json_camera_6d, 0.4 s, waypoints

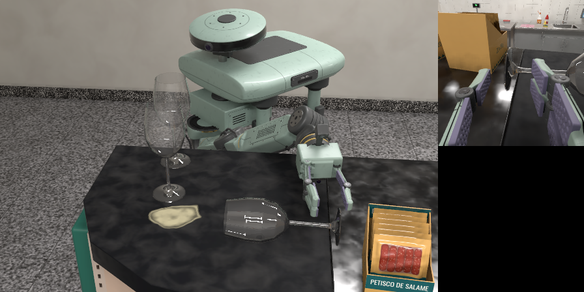R 209 103 1064, 5 61 -79, -100 4 -3, 50. Camera 1955, -2 -88 -48
{"arm": {"position": [0.209, 0.103, 1.064], "rotation": [-0.011, -0.791, -0.611, -0.999, 0.037, -0.030], "gripper": 0.050}}

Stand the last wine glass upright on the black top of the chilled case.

{"arm": {"position": [0.197, 0.114, 1.054], "rotation": [-0.011, -0.793, -0.609, -0.999, 0.032, -0.023], "gripper": 0.050}}
